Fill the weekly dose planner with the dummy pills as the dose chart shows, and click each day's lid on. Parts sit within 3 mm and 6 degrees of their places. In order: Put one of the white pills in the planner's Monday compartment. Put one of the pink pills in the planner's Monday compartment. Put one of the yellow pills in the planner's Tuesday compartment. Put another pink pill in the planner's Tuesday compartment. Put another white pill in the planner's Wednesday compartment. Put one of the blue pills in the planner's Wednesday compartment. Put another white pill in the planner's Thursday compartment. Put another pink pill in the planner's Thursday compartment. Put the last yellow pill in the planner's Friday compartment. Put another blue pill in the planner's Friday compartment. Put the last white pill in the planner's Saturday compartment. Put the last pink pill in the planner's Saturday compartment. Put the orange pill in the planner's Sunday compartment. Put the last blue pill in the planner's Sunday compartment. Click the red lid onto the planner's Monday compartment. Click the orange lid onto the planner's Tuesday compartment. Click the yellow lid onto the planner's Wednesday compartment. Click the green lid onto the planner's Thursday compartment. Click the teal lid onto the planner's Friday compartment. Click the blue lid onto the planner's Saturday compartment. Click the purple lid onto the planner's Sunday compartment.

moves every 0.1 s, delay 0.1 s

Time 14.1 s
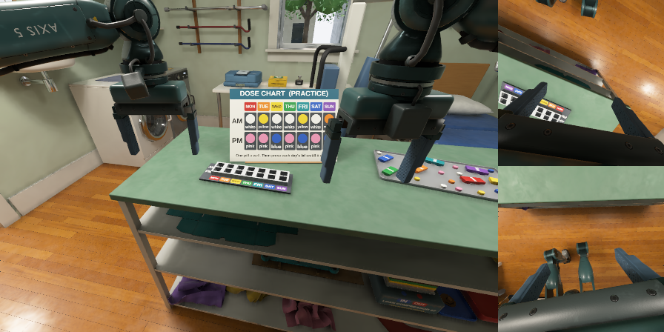C533 R549547310500600500600500501110e612503272 L460549336500600500400500498110e408507285 E500533

hold
R500498500 L500498500
R500493500e500493500 L500494500e500493500
R500487500e500486500 L500487500e500486500
R500482500e500481500 L500481500e500481500
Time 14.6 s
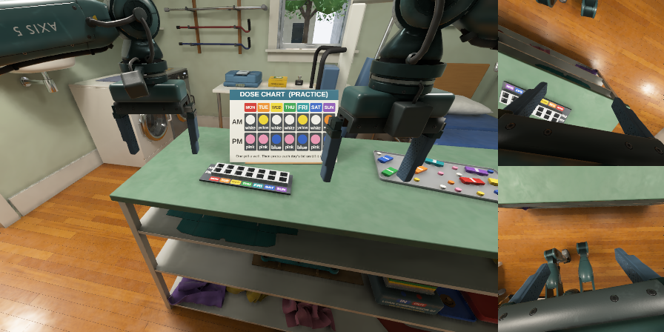C533 R549547310500600500600500501110e612503272 L460548336500600500400500498110e408507285 E500533

R500477500e500479500 L500477500e501479500
R500473500e499478500 L500473500e501477500
R500476500e499478500 L500476500e501478500
R500479500e500479500 L500479500e500480500
